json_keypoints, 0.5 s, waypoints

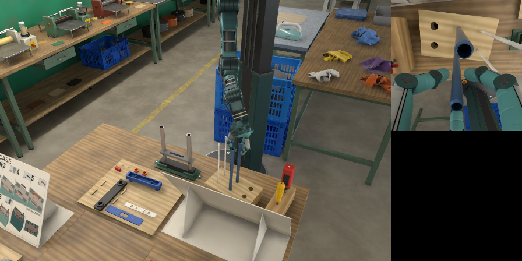R 295 550 262, 0 0 -100, 7 -100 0, 26, tips 0 -21 152, 19 11 152, -18 11 152. Base. Camera 902 1493 1166, -32 -75 -59, -92 40 -2
{"arm": {"points": [294.9, 550.1, 382.1, 293.4, 572.6, 262.0, 296.6, 526.6, 262.2], "thumb": [0.0, -21.2, 152.3], "index": [18.5, 10.7, 152.5], "middle": [-18.5, 10.7, 151.9]}, "base": [0.0, 0.0, 0.000]}

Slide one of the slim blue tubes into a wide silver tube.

{"arm": {"points": [294.4, 549.7, 329.5, 293.1, 573.0, 209.5, 296.3, 526.5, 209.5], "thumb": [0.0, -21.4, 152.3], "index": [18.1, 10.3, 151.8], "middle": [-18.8, 10.7, 152.1]}, "base": [-0.3, 0.0, 0.000]}
